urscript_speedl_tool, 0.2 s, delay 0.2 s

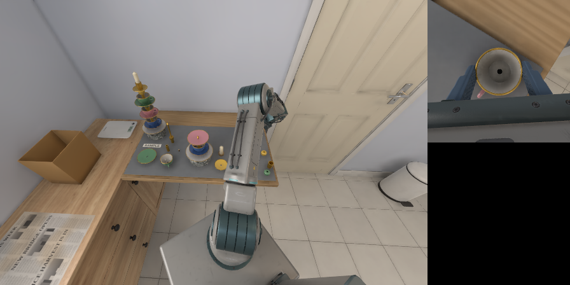R 275 677 747, -27 87 41, 84 0 55, 65. Base. Head -31 48. Camera 1553, 0 74 67, 100 0 0

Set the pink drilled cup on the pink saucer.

speedl(in_tool([0.088, -0.171, -0.125, 0.42, 0.01, -0.75]), a=5)
rq_move(122)
set_base([0.000, 0.000, 0.00])
set_head([0.00, 0.00])
